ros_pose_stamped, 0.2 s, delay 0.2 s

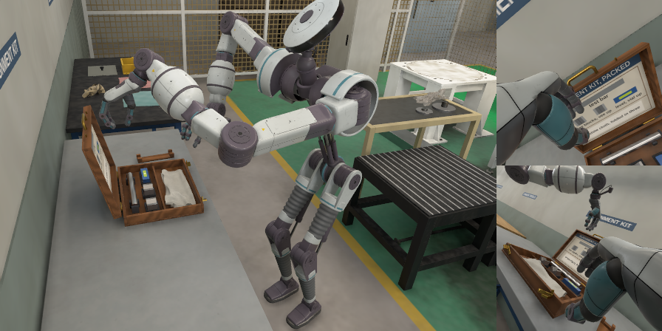R 382 -456 121, 64 29 -71, 65 30 70, 71, tips 21 12 153, 30 103 154, 6 103 154. L 764 -271 368, 3 -1 -100, -97 26 -3, 32, tips 22 -32 153, 30 -85 154, 6 -85 155. Base. Camera 1146 1071 950, -51 -70 -49, -82 57 4
right_pose: {position: {x: 0.3824, y: -0.4558, z: 0.1206}, orientation: {x: 0.500, y: 0.778, z: 0.320, w: 0.206}}
right_gripper: {position: 0.0706}
right_thumb: {thumb_x: 0.0214, thumb_y: 0.0122, thumb_z: 0.1534}
right_index: {index_x: 0.0295, index_y: 0.1030, index_z: 0.1543}
right_middle: {middle_x: 0.0056, middle_y: 0.1034, middle_z: 0.1542}
left_pose: {position: {x: 0.7644, y: -0.2713, z: 0.3682}, orientation: {x: -0.608, y: 0.794, z: -0.014, w: 0.008}}
left_gripper: {position: 0.0321}
left_thumb: {thumb_x: 0.0218, thumb_y: -0.0320, thumb_z: 0.1533}
left_index: {index_x: 0.0302, index_y: -0.0846, index_z: 0.1542}
left_middle: {middle_x: 0.0060, middle_y: -0.0845, middle_z: 0.1548}
base: {forward: 0.0000, left: 0.0000, turn_left: 0.000}

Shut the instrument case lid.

right_pose: {position: {x: 0.3821, y: -0.4564, z: 0.1200}, orientation: {x: 0.501, y: 0.778, z: 0.320, w: 0.205}}
right_gripper: {position: 0.0707}
right_thumb: {thumb_x: 0.0215, thumb_y: 0.0117, thumb_z: 0.1528}
right_index: {index_x: 0.0296, index_y: 0.1029, index_z: 0.1543}
right_middle: {middle_x: 0.0056, middle_y: 0.1035, middle_z: 0.1542}
left_pose: {position: {x: 0.8260, y: -0.3230, z: 0.4323}, orientation: {x: -0.607, y: 0.793, z: -0.042, w: 0.033}}
left_gripper: {position: 0.0320}
left_thumb: {thumb_x: 0.0217, thumb_y: -0.0322, thumb_z: 0.1533}
left_index: {index_x: 0.0299, index_y: -0.0850, index_z: 0.1543}
left_middle: {middle_x: 0.0061, middle_y: -0.0849, middle_z: 0.1543}
